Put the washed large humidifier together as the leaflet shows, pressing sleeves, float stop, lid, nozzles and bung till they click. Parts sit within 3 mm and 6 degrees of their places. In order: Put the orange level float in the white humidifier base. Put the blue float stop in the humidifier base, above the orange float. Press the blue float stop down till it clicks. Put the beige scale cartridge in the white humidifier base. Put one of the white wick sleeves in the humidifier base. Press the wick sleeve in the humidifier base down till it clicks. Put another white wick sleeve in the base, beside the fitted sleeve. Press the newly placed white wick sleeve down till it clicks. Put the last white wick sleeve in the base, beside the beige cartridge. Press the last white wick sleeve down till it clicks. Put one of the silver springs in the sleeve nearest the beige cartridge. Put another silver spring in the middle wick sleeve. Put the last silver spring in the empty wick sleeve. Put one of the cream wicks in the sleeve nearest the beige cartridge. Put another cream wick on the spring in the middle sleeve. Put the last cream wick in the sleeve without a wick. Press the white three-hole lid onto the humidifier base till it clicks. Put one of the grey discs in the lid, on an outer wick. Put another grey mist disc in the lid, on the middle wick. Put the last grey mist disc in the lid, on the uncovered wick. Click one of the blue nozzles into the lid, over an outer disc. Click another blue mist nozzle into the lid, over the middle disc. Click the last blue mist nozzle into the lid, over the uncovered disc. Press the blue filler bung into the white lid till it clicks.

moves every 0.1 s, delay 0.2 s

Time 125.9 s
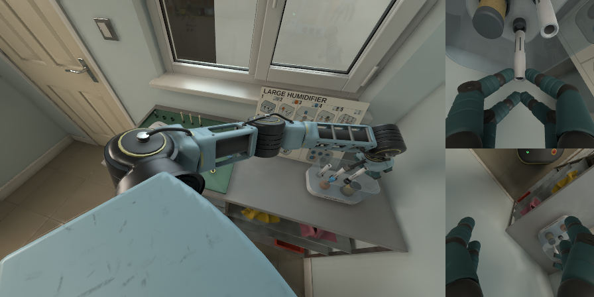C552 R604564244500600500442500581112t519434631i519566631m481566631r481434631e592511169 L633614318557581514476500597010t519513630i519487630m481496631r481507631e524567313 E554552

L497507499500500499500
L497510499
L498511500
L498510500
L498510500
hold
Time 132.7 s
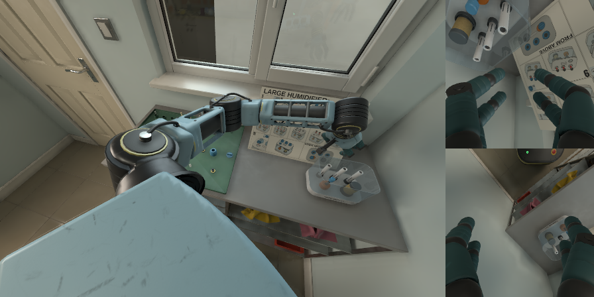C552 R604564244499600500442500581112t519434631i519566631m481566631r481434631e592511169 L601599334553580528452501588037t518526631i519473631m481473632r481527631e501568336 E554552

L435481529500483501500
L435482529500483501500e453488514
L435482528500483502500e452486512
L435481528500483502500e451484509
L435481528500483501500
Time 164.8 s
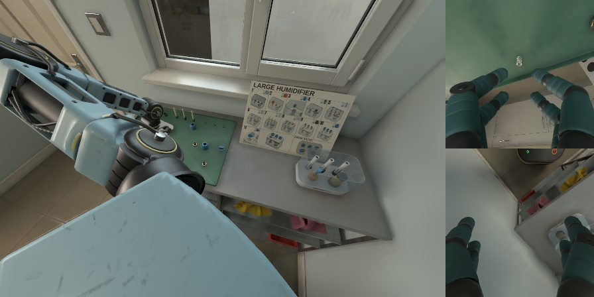C552 R605564245500600500442500581112t519434631i519566631m481566631r481434631e593511169 L419634344474593472572500431029t519523631i519478631m481477631r481523631e412526312 E554552

L499510498t500495500i500506500m500506500r500495500
L500505498t500495500i500506500m500506500r500495500
L500502498t500495500i500506500m500506500r500495500
L500501499t500495500i500506500m500506500r500495500
Lt500495500i500506500m500506500r500495500
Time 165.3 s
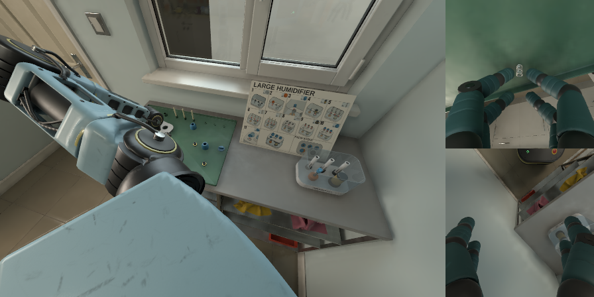C552 R605564245500600500442500581112t519434631i519566631m481566631r481434631e593511169 L418640342474593472572500431012t519515631i519486631m481485631r481516631e412529315 E554552

L500500499t500499500i500501500m500506500r500495500
Lt500501500m500506500r500495500
Lr500495500
Lt500497499i500505498m500502499r500498499
Lt500493497i500510496m500507496r500493496
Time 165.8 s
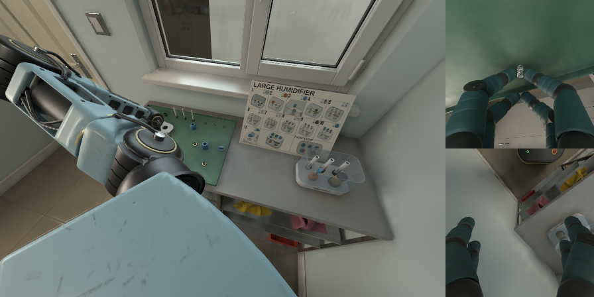C552 R605564245500600500442500581112t519434631i519566631m481566631r481434631e593511169 L418641343474593473572500431006t519512631i519489632m481494631r481509631e412529315 E554552

Lt500493498i500510496
hold
hold
L499490499
L500479499
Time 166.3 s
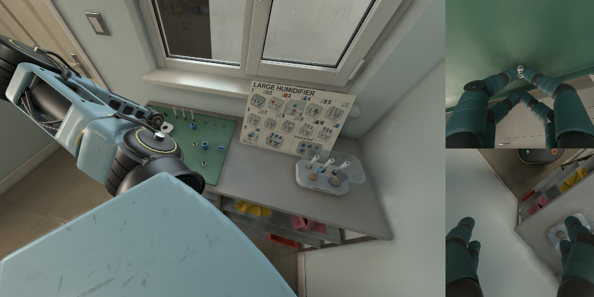C552 R605564245500600500442500581112t519434631i519566631m481566631r481434631e593511169 L418641342474593473572500431003t519511631i519491631m481495631r481507630e412529315 E554552

L503465502
L507456506
L512447511e497485482
L518442514e498487484
L529444513500498500500e499490490
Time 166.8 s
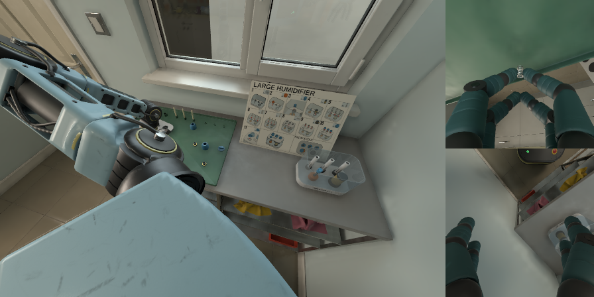C552 R605564245500600500442500581112t519434631i519566631m481566631r481434631e593511169 L419632343474593473572500431003t519511631i519491631m481495631r481507630e411525310 E554552

L540450510500495500500e502494499
L552462503499488500500e504500509
L560474498499482500500
L565486493499477500500
L567493491500476500500
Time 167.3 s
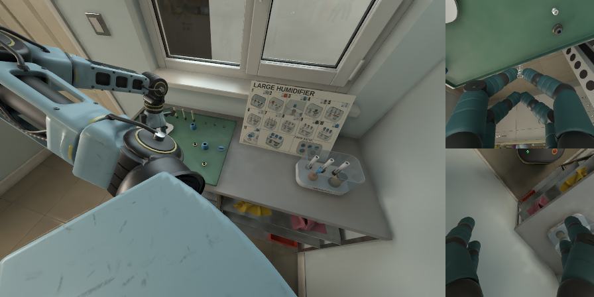C552 R605564245500600500442500581112t519434631i519566631m481566631r481434631e593511169 L432611349475593472575500434003t519511631i519491631m481495631r481507630e411521307 E554552

L568497489500475499500
L569498488500475499500
L569498488499474499500
L570498489499475499500
L569499489499475499500
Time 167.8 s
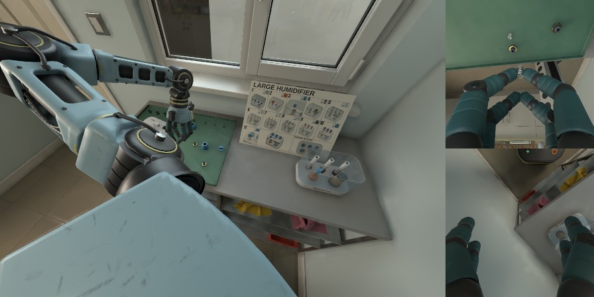C552 R605564245500600500442500581112t519434631i519566631m481566631r481434631e593511169 L459607345485593466593501462003t519511631i519491631m481495631r481507630e415525317 E554552

L569499489500475499500
L569499489500474499500
L570498489500474499500
L570498490500474499500
L570498490500475499500
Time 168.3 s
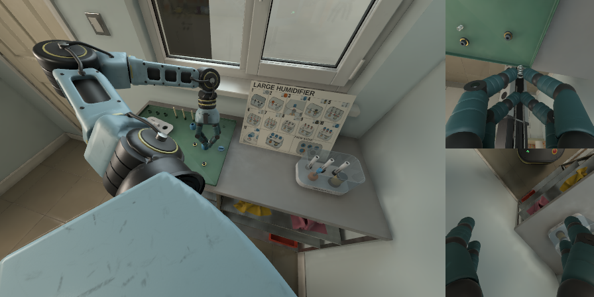C552 R605564245500600500442500581112t519434631i519566631m481566631r481434631e593511169 L488606341498593463600501497003t519511631i519491631m481495631r481507630e422535329 E554552

L569498490500475499500
L569498490500475499500
L569498490500474499500
L570498490501474499500e547534516
L570498491501474499500e550529513
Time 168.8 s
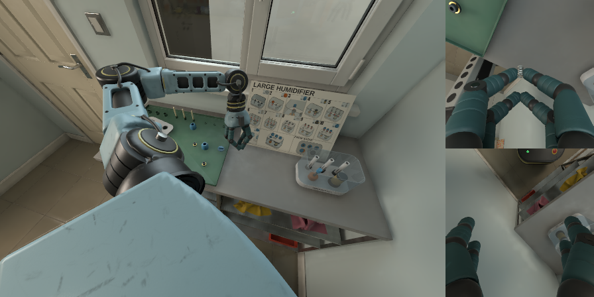C552 R605564245500600500442500581112t519434631i519566631m481566631r481434631e593511169 L517606338511593464595501532003t519511631i519491631m481495631r481507630e436551340 E554552

L570498491501475499500e553525510
L569498491500475499500e555521507
L569498491501475499500e557519503
L569498491501474499500
L568498491501474499500
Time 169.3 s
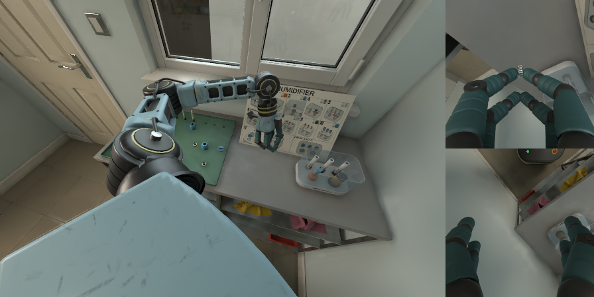C552 R604564245500600500442500581112t519434631i519566631m481566631r481434631e593511169 L546606335523593471578501563003t519511631i519491631m481495631r481507630e457563346 E554552

L568498491501474499500
L568498492501475499500
L568498492501475499500
L567498492501475498500
L567498492501474498500
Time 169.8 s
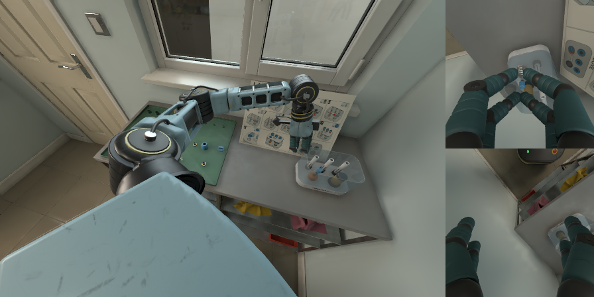C552 R604564245500600500442500581112t519434631i519566631m481566631r481434631e593511169 L574605332531593481551501586003t519511631i519491631m481495631r481507630e481568344 E554552

L565499492501475498500
L558505493501479499500
L548511493502483499500
L532516495
L518516497501494499500
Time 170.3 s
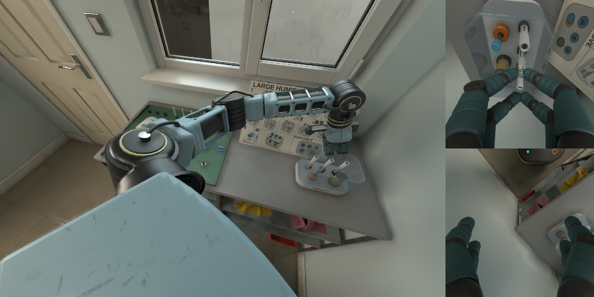C552 R604564244500600500442500581112t519434631i519566631m481566631r481434631e592511169 L601605330536593492519501598003t519511631i519491631m481495631r481507630e505566334 E554552

L506512499
hold
L499502500
L499500500501500499500
hold
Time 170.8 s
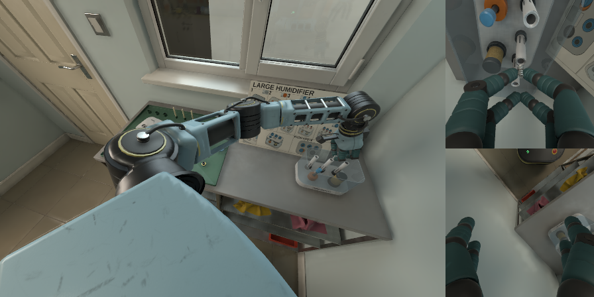C552 R604564244500600500442500581112t519434631i519566631m481566631r481434631e592511169 L610611328537593496510501600003t519511631i519491631m481495631r481507630e513566328 E554552

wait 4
L498499500
hold
hold
L498500500
hold
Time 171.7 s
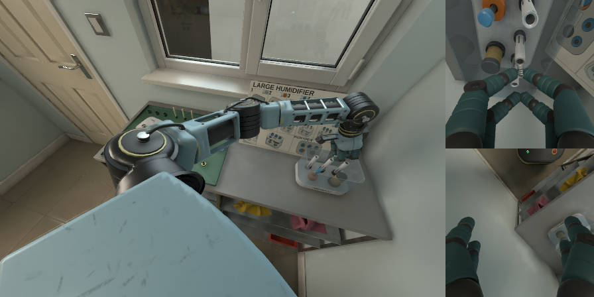C552 R604564244500600500442500581112t519434631i519566631m481566631r481434631e592511169 L610611329537593497510500600003t519511631i519491631m481495631r481507630e513567328 E554552

hold
L498499500
L498501499
L498503499
L498506499
L498508499
L499507499
hold
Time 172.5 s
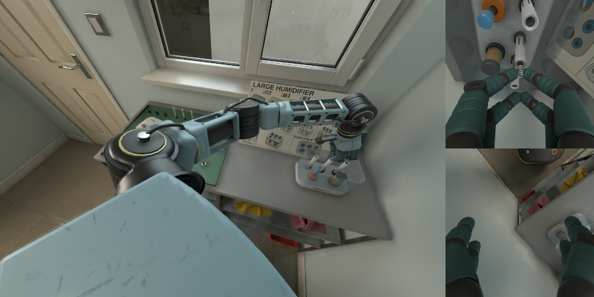C552 R604564244500600500442500581112t519434631i519566631m481566631r481434631e592511169 L610612329537593497510500600003t519511631i519491631m481495631r481507630e512567328 E554552

hold
hold
hold
L498499500t500497499i500504499m500503499r500497499
Lt500501500i500501500m500501500r500501500
Lt500502500i500498500m500498500r500502500
